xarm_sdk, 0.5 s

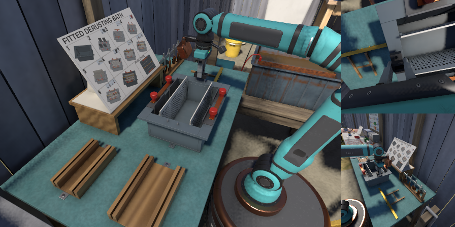R 483 -35 161, 0 0 -100, -12 99 0, 28. Base. Camera 164 759 639, 39 -65 -65, -86 -52 0
arm.set_servo_cartesian([483.4, -35.0, 160.8, 179.8, -0.1, -173.0])
arm.set_gripper_position(213)
base.move(0.0, 0.0, 0.0)

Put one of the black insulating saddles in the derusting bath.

arm.set_servo_cartesian([483.3, -36.0, 157.5, 179.8, 0.0, -172.9])
arm.set_gripper_position(0)
